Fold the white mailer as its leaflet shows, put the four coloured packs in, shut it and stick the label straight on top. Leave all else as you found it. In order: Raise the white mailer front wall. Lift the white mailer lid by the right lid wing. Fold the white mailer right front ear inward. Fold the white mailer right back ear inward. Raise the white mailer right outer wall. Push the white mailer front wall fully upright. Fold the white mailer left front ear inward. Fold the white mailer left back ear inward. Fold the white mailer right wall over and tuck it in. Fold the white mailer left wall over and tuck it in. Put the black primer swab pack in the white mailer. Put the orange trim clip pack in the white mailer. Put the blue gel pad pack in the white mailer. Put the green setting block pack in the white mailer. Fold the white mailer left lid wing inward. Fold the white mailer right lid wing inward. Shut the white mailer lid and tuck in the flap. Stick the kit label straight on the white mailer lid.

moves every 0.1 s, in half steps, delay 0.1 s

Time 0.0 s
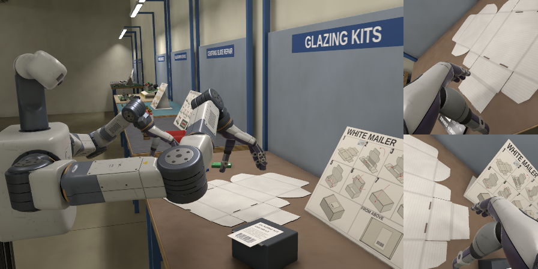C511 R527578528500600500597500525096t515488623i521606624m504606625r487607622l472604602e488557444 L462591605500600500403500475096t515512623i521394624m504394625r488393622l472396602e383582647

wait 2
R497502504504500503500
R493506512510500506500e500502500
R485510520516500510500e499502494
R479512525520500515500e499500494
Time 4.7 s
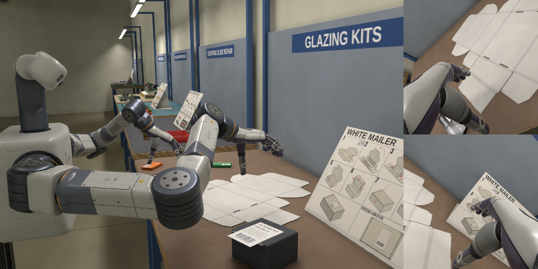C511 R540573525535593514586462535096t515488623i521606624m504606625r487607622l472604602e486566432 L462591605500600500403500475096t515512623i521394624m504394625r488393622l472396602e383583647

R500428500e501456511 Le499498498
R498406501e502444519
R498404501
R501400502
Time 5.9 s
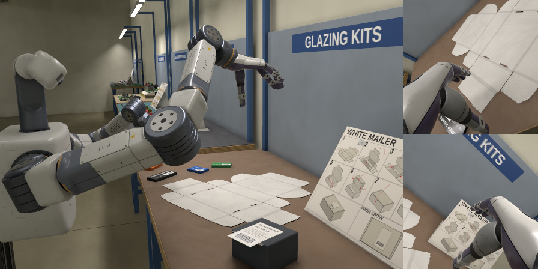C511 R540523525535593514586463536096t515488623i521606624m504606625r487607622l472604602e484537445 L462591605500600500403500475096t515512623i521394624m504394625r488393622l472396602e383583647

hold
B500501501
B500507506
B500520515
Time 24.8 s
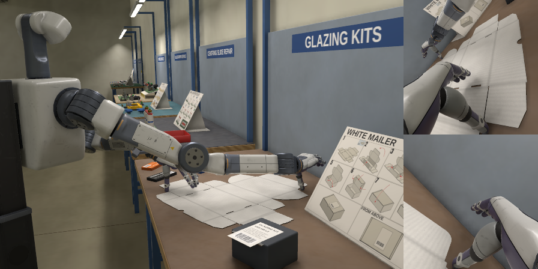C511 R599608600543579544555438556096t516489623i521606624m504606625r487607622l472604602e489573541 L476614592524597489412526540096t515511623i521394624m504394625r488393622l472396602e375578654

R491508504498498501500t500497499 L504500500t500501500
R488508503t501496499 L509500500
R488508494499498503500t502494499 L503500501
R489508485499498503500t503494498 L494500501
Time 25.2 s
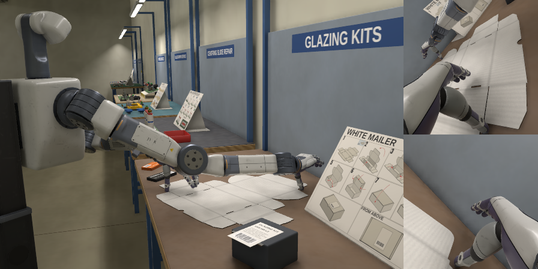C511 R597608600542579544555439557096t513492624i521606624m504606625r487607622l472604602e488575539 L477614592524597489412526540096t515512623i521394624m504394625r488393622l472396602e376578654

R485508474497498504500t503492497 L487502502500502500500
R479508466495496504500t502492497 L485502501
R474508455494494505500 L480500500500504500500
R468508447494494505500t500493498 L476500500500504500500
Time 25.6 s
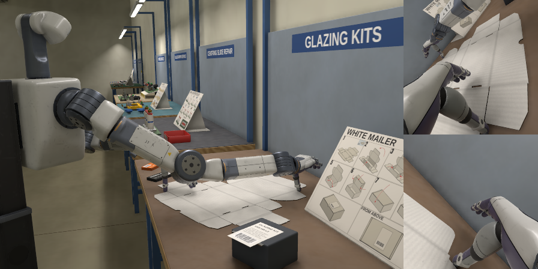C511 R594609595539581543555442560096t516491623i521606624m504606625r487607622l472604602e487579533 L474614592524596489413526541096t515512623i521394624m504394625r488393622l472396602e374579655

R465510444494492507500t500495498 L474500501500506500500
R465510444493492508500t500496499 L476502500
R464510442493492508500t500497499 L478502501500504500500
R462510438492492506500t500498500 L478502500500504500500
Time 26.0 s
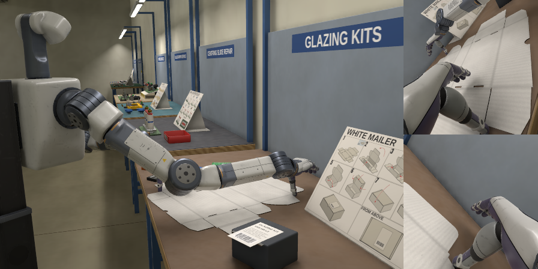C511 R587610584534585540555447565096t516490623i521606624m504606625r487607622l472604602e483583519 L469614593524596488414526544096t515512623i521394624m504394625r488393622l472396602e370579658

R460510439490492507500t501499500e481500427 L478500500500506500500t501500500
R458510440491492509500e480496430 L478500500
R457510441491492509500t501498499e478494435 L479500499500504500500
R457510441493492508500t501498499e475494439 L480502500501504502500
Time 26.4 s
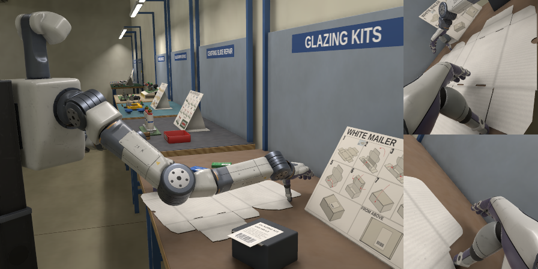C511 R578611571528589536554454571096t516493624i521606624m504606625r487607622l472604602e479583505 L464614593523596488416526547096t515513623i521394624m504394625r488393622l472396602e367579660

R460510448492492506500 L484502499500504500500
R467508458492494506500 L488500497500504500500
R476506467495496504500 L490500498
R482504475497498504500t502497500 L494498501t501499500
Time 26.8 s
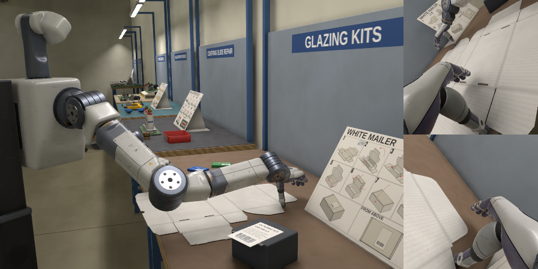C511 R570612560522592532552461576096t515495623i521606624m504606625r487607622l472604602e475582493 L460614592523597487417526549096t515513623i521394624m504394625r488393622l472396602e365579662

R496490482499498503500 L491486504t500499500
R507472486 L487468506
R511450490502500499500t500497500 L489452505
R505446496t499496500 L494448505
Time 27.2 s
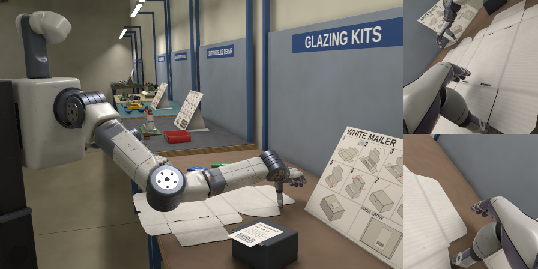C511 R569609556520593531551463577096t517492623i521606624m504606625r487607622l472604602e474580490 L458610593522597487417526550096t516512623i521394624m504394625r488393622l472396602e363577663

R502466499t498497500 L497466504
Rt499498500 L500488500
hold
R500500500
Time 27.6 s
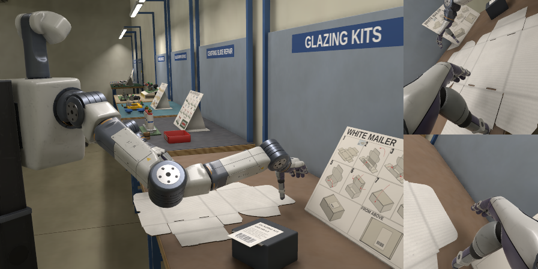C511 R569602556521593532551462577096t516488623i521606624m504606625r487607622l472604602e475577489 L457603594522597487417526549096t515512623i521394624m504394625r488393622l472396602e364574665

L500500500
hold
hold
hold
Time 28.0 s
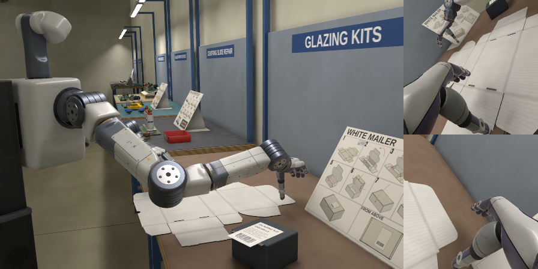C511 R569602555521593532551462577096t516488623i521606624m504606625r487607622l472604602e475577489 L457603594522597487417526549096t515512623i521394624m504394625r488393622l472396602e364574665

hold
hold
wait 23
R465488486496500502500
R428476470494500505500
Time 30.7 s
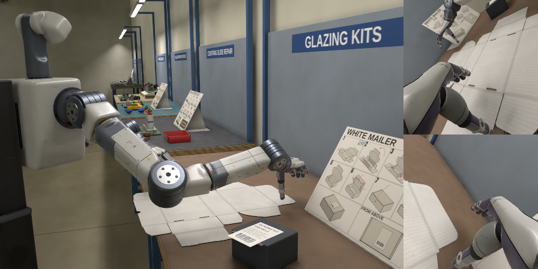C511 R569602555521593531552462577096t516488623i521606624m504606625r487607622l472604602e475577489 L457603594522597487417526549096t515512623i521394624m504394625r488393622l472396602e364574665

R409470461492500506500
R403468459492500506500
R402468460492500506500
R403470459492498506500
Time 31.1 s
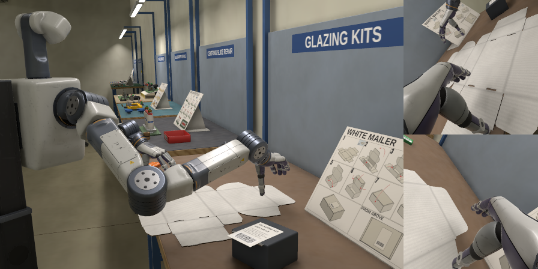C511 R550595547518595526553469579096t516488623i521606624m504606625r487607622l472604602e464577476 L457603593522597487417526549096t515512623i521394624m504394625r488393622l472396602e364574665

R403470459490498507500
R403470459490500507500
R407470462493500508500
R415474465493500508500
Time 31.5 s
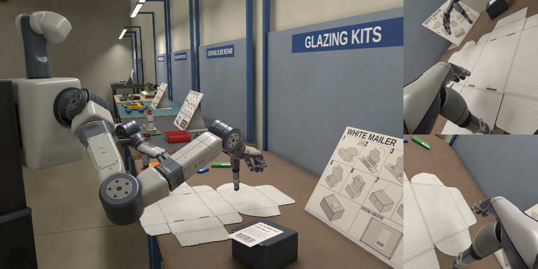C511 R529589539514597520554475581096t516488623i521606624m504606625r487607622l472604602e450579467 L457603594522597487417526549096t515512623i521394624m504394625r488393622l472396602e364574665

R448484478
R481496492
hold
hold
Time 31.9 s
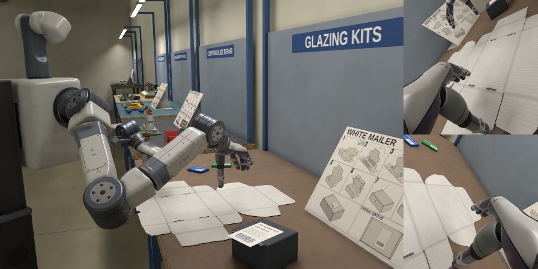C511 R520586535512598518555479581096t516488623i521606624m504606625r487607622l472604602e443580464 L457603594522597487417526549096t515512623i521394624m504394625r488393622l472396602e364574665

hold
hold
hold
hold
Re497492499 Le497496499
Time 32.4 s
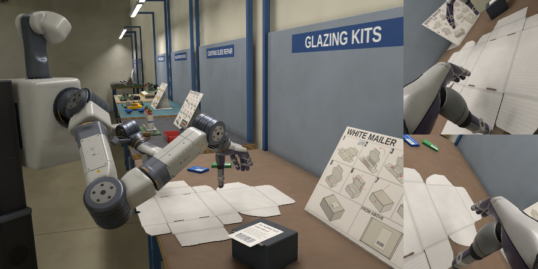C511 R520586535511598518555479581096t516488623i521606624m504606625r487607622l472604602e443580464 L457603594522597487417526549096t515512623i521394624m504394625r488393622l472396602e364574665

R500502500e495486498 L500502500e496490497
R500502500e489482501 Le494486496
Re488482503 Le493486494
Re486478504 Le492482493
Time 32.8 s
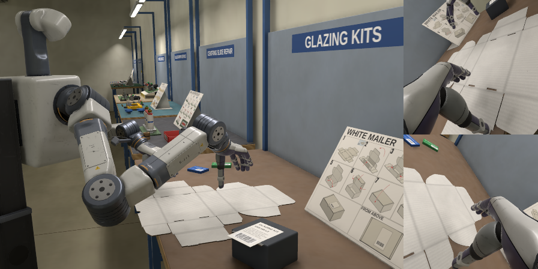C511 R520586535511598518555479581096t516488623i521606624m504606625r487607622l472604602e442577464 L457603594522597487417526549096t515512623i521394624m504394625r488393622l472396602e364573665

Re484474503 Le489480492
Re484470503 Le491476491
Re485470505 Le491476491
Re485472505 Le491476491
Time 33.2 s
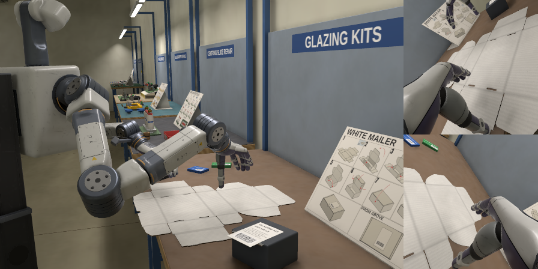C511 R520586535511598518555479581096t516488623i521606624m504606625r487607622l472604602e439572465 L457603594522597487417526549096t515512623i521394624m504394625r488393622l472396602e362568663

Re487474506 Le491478491
R500500500e489476505 Le494480492
Re491480504 L500498500e495482494
Re493484503 Le496486495
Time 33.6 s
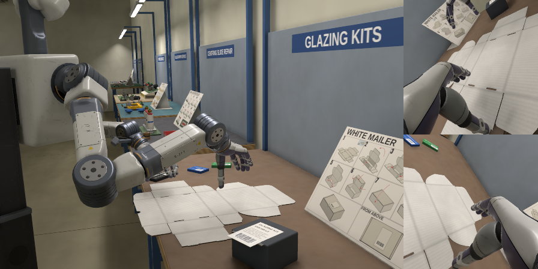C511 R520586535511598517554479581096t516488623i521606624m504606625r487607622l472604602e436566466 L457603594522597487417526549096t515512623i521394624m504394625r488393622l472396602e360563661

R500498500
Re498492501 Le499494498
hold
hold
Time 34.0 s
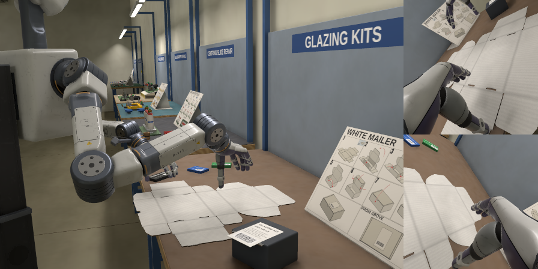C511 R520586535511598518554479581096t516488623i521606624m504606625r487607622l472604602e435564467 L457603594522597487417526549096t515512623i521394624m504394625r488393622l472396602e360561660

hold
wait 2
R501500502
R500500504500498500500 L499500503 B500500499
R501500506 L498500505 B500499497
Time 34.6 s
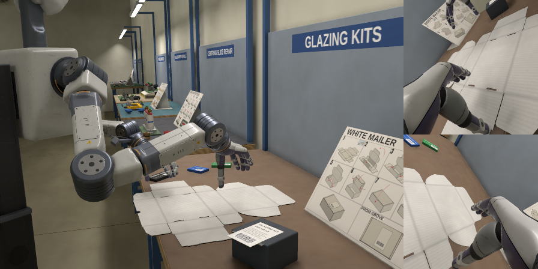C511 R520586535511598518554479581096t516488623i521606624m504606625r487607622l472604602e435564467 L457603594522597487417526549096t515512623i521394624m504394625r488393622l472396602e360561660

R501500511500498500500 L497500508500498500500 B500499495
R501500517500498500500 L496500511 B500500494
R500500520500496500500 L493500512500496500500 B499499493
R500498524500496500500 L492498517500496500500 B499499491
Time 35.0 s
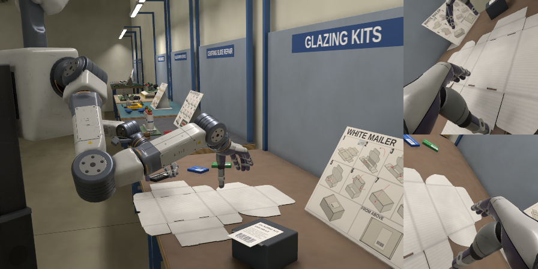C511 R520586535511598518554479581096t516488623i521606624m504606625r487607622l472604602e435563466 L458603594522597487417526550096t515512623i521394624m504394625r488393622l472396602e360561661

R500500529500496500500 L491500518500496500500 B499499489
R502500532500494500500 L492500519500494500500 B499499487
R502500537500494500500 L490502525500494500500 B499498485
R503500539500494500500 L488500526498494501500 B499498484
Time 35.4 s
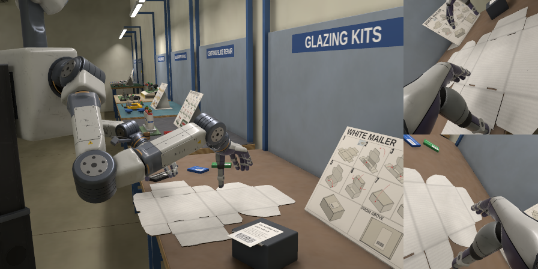C511 R520586535511598517554479582096t516488623i521606624m504606625r487607622l472604602e436563464 L457603594523597487417526549096t515512623i521394624m504394625r488393622l472396602e360561662

R503500543500492500500 L488500526500492500500 B499498484
R502500546500492500500 L487500528500492500500 B499498482
R502500550500492500500 L486500531500492500500 B498498481
R502500552500492500500 L484500532500492500500 B498498480
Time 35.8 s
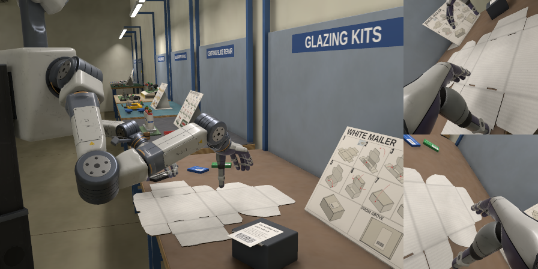C511 R520586535511598517554480582096t516488623i521606624m504606625r487607622l472604602e438563461 L457603594523597487417526549096t515512623i521394624m504394625r488393622l472396602e361561663

R501498553500492500500 L483500535500492500500 B499497479
R501498555502492499500 L483498535500492500500 B499497478
R503502558502490499500 L484500536500490500500 B498498478
R501500559500490500500 L482500537500490500500 B499497477
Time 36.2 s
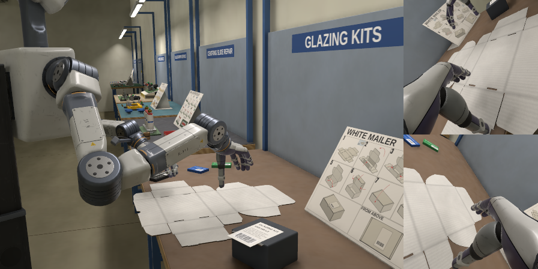C511 R520586536511598518554479581096t516488623i521606624m504606625r487607622l472604602e440563458 L457603594522597487417526549096t515512623i521394624m504394625r488393622l472396602e362561665

R498498561500490500500 L480500538500490500500 B499497476
R502500561500490500500 L483502539501490502500 B498497476
R500500562500490500500 L479500539500490500500 B499497476
R500500562500490500500 L480500538500490500500 B499497476
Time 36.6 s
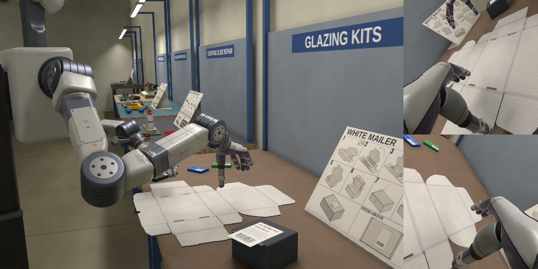C511 R520586536511598517554480582096t516488623i521606624m504606625r487607622l472604602e443563455 L457603594522597487417526549096t515512623i521394624m504394625r488393622l472396602e364561666

R500500562500490500500 L480500538500490500500 B498497476
R500500562500490500500 L479500541500490500500 B498497475
R499500558502490499500 L480498538500490500500 B499497476
R499500558502490499500 L482500537500490500500 B500497476
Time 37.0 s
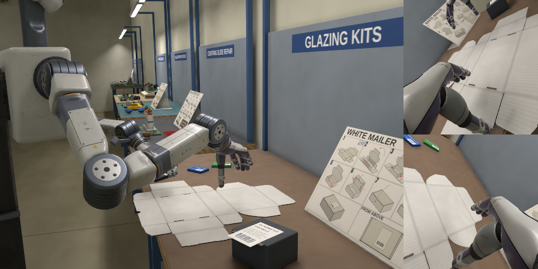C511 R520586536511598517554480582096t516488623i521606624m504606625r487607622l472604602e445563454 L457603594523596487417526549096t515512623i521394624m504394625r488393622l472396602e364560668

R501500559500490500500 L481502535500490500500 B499497477
R501500559500492500500 L482502537500492500500 B498497478
R498498556500492500500 L480500536500492500500 B499497478
R498498552500492500500 L480498532500492500500 B500497479
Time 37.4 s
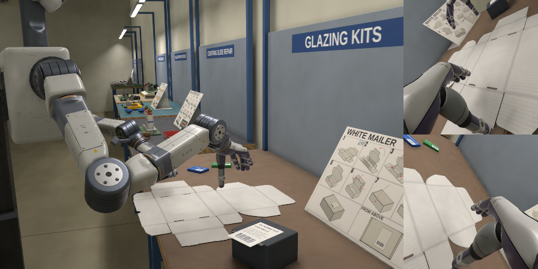C511 R520586536511598517554479582096t516488623i521606624m504606625r487607622l472604602e445566454 L457603594523596487417526549096t515512623i521394624m504394625r488393622l472396602e366559669

R502500550500492500500 L484500532501492502500 B500497480
R502502550500492500500 L486502531501492502500e474486515 B499498481
R501500544500492500500 L486500527500492500500 B499498482
R497498541502492499500 L483498526500492500500 B500498483
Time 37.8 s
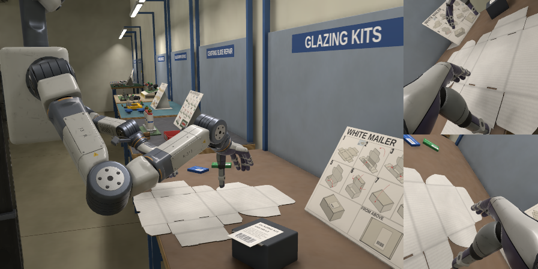C511 R520587536511598517554480582096t516488623i521606624m504606625r487607622l472604602e446567455 L457603594522597487417526549096t515512623i521394624m504394625r488393622l472396602e367557671

R498498538502494499500 L487500524500494500500 B500498485
R501502535500494500500 L491502522500494500500 B499498487
R501500530500494500500 L490502520 B499498488
R499500527500496500500 L490498516500496500500 B500498489
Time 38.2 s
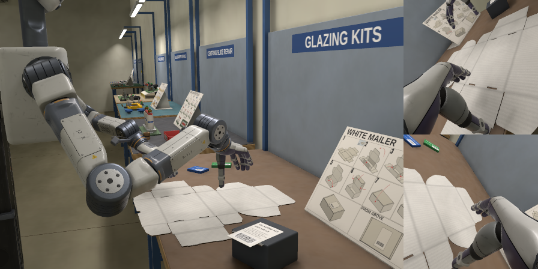C511 R520586536511598517553480582096t516488623i521606624m504606625r487607622l472604602e445569455 L457603594522597487417526549096t515512623i521394624m504394625r488393622l472396602e368555671

R499500525500496500500 L492498515500496500500 B500499490
R500500520 L494500512500496500500 B500499492
R501500515500498500500 L494502510 B500499494
R501500511 L495502509500498500500 B500499496
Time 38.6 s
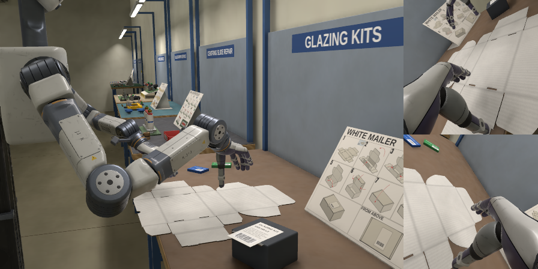C511 R520586536511598517554479582096t516488623i521606624m504606625r487607622l472604602e445570456 L457603594522597487417526549096t515512623i521394624m504394625r488393622l472396602e369554672

R498500505 B500500497
hold
hold
hold
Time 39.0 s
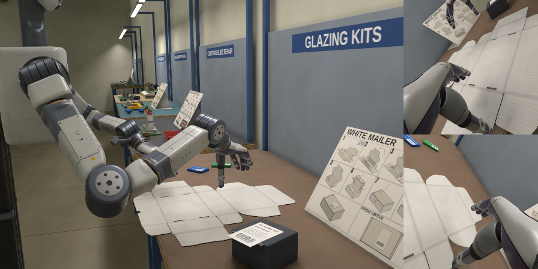C511 R520586536511598517554479582096t516488623i521606624m504606625r487607622l472604602e445570456 L457603594522597487417526549096t515512623i521394624m504394625r488393622l472396602e369554672

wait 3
Rm500497500
Ri498500500m500480498r500487501l500497502
Ri496500500m500453483r500460494l502476507
Ri495500500m502444459r502439468l506444494
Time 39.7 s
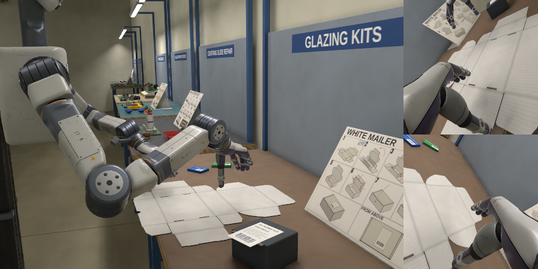C511 R520586536511598517554479582096t516488623i521606624m504600625r488604622l472604603e445570456 L457603594522597487417526549096t515512623i521394624m504394625r488393622l472396602e369554672

Rm502460454r503449451l507439465
Ri498500500m502484467r502475453l504462454
Rr501495474l501490464
Rl500500488
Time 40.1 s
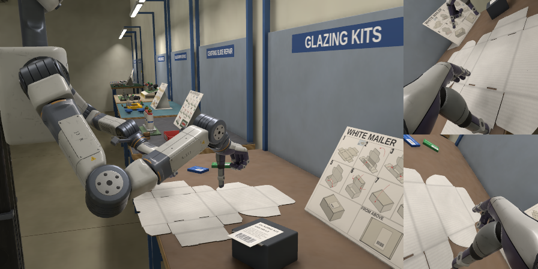C511 R520586536511598517554479582071t516488623i516604624m506544578r490540576l479538575e445570456 L457603594522597487417526549096t515512623i521394624m504394625r488393622l472396602e369554672

hold
Rr500500499l501500498
Rt500503501i500499500l501501497
R485502501i500497501l501500498
R463508497498498501500t499503501i499496501l500501499
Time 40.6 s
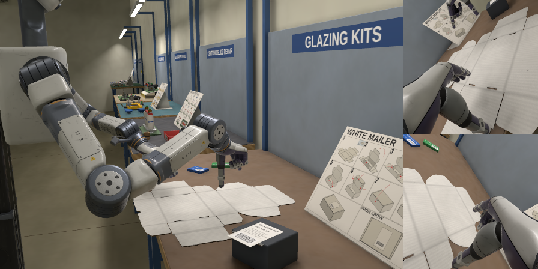C511 R520586536511598517554479582070t516489623i516604624m506543575r490540566l479539560e445570456 L457603594522597487417526549096t515512623i521394624m504394625r488393622l472396602e369554672

R445512495t499504501i499496501
R436512495496498502500t500502501i500496501
R434514496t500505501i500494501m500500499
R436514495496498502500t501517503i501481503m500500497r500501498l500500498
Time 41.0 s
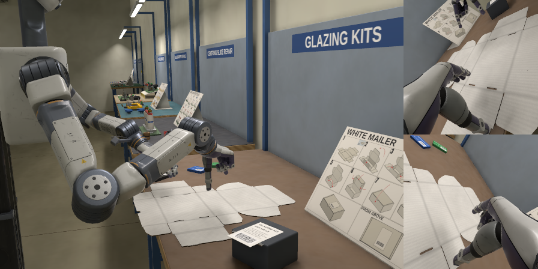C511 R508589535510598516553481583064t515493624i515600625m506543575r490540566l479539560e439571451 L457603594522597487417526549096t515512623i521394624m504394625r488393622l472396602e369554672

R436514495497496504500t500503500i500496500m500501500r500501500l501500500 L510494489502508504500
R436514495t500500499i500500499m500500501 L527484467502522508500
R436514495497498504500t500499498i500505498r500500501l500500501 L538478453503532512500
R438516494496498502500t500500499i500499499 L540476450504536514500
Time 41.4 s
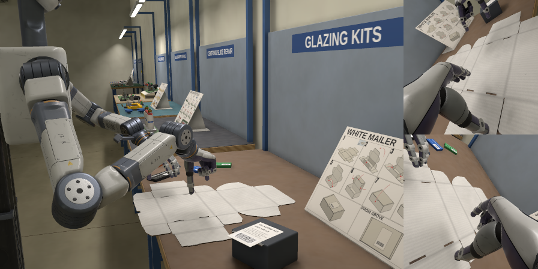C511 R494592534509599514552483584054t515499625i515592626m506544574r490541566l479539559e431571446 L460601590517597486421523558096t515512623i521394624m504394625r488393622l472396602e375552672

R437514497496498502500t500502499i500496498e459504484 L540476450504536514500
R434514496496498502500t500503499i500495496e457504485 L539476451504536514500
R436512495497498504500t500504499i500495493e459500484 L536476450504534514500
R436514495t500505495i500496493 L537476452504534514500
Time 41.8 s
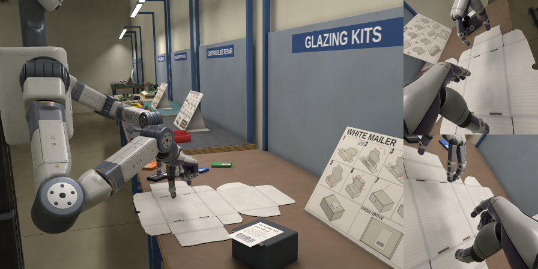C511 R480595533507599511551486585048t515503624i515587623m506543575r490541566l478539560e422572442 L468597579504599487438513577096t515512623i521394624m504394625r488393622l472396602e397545668

R436514495499498503500t500505493i500496492 L538476449502534514500
R436514495496496502500t500504492i500497493 L538478449502534514500
R436514495496496502500t499505491i500496493 L538476449504536514500
R434514496496498502500t500505491i501496494 L538476449503536512500
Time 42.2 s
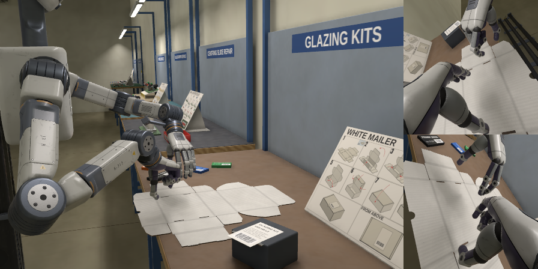C511 R466598532506599510550489586038t516509616i515581613m506543575r490541566l478539560e413571438 L476592569490599490458505591096t515512623i521394624m504394625r488393622l472396602e415541658

R438514496497498504500t500505492i500496496 L529482462502526508500
R441512497t501505495 L513492481
R457508498498498501500t500501501
R478504501t500506499i501494498m500500497r500500498l501500498
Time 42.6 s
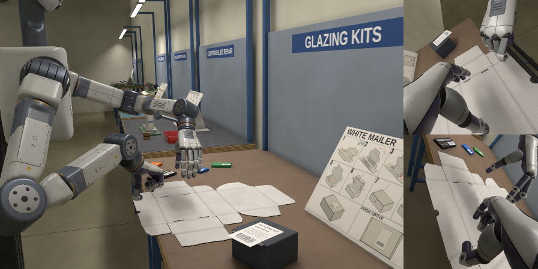C511 R454600531504600508549491587030t516516607i516577608m506543575r490541566l478539560e403569435 L480589562484599493473502596096t515512623i521394624m504394625r488393622l472396602e425539646

Rt500500499i500499500m500500499r500499500l501500500 L499500503
Rt500504498i500496499m500500499r500500499l500500499
Rt500499499i499503501m500500502r500500501l500500501
Ri500502500m500500501
